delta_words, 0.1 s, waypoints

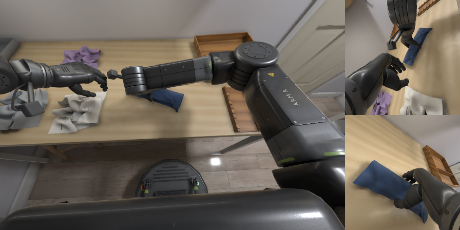R -79 457 339, 0 100 1, 32 -1 95, 74, tips 15 8 124, 21 103 125, 4 91 125, -12 88 121, -27 83 111. L -262 351 267, -1 98 21, -78 12 -61, 26, tips 15 -26 124, 21 -67 125, 4 -67 125, -13 -68 121, -28 -69 109. Base. Head -3 54. Camera 474, 1 90 44, 100 -1 0

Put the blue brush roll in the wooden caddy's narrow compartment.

R right 1 up 1 away 1 ccw 1 close 8t500505500i500500500m500493500r500494500l499508498 L right 0 tipaway 0t500500500i500500500r500500500l500500500 B500500500
